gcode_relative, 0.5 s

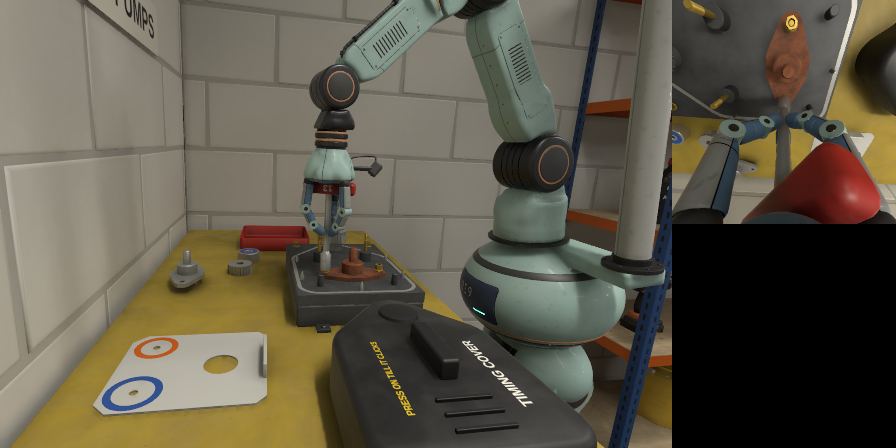R 437 57 1005, 0 0 -100, 42 91 0, 6, tips 0 -11 146, 10 5 146, -10 5 145. Base. Camera 555 743 1161, -19 -96 -21, -98 18 5

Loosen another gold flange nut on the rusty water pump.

G91 G1 X0.1 Y0.6 Z0.2 A-0.2 B0.1 C59.4 S5.2
